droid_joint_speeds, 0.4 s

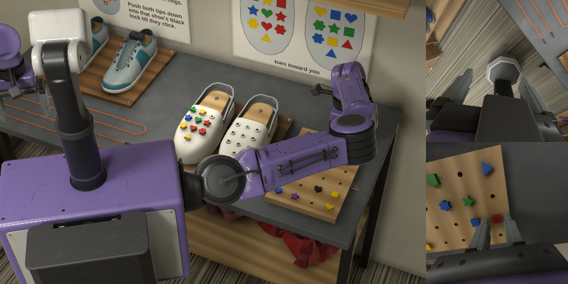R joints 136 84 25 76 74 87 -93, 424 -629 26, -1 0 -100, 83 -56 -1, 29. L joints 151 38 44 112 -22 -91 76, 439 175 246, 0 0 -100, 0 -100 0, 94. Torso joints 701. Base. Camera -782 -146 1263, 71 -8 -70, -15 -99 -4

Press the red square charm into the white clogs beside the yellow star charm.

[-0.03, -0.02, -0.01, -0.02, 0.05, -0.04, 0.00, 0.69, 0.00, 0.00, 0.00, 0.00, 0.00, 0.00, 0.00, 0.00, 0.000, 0.000, 0.000, 0.000]
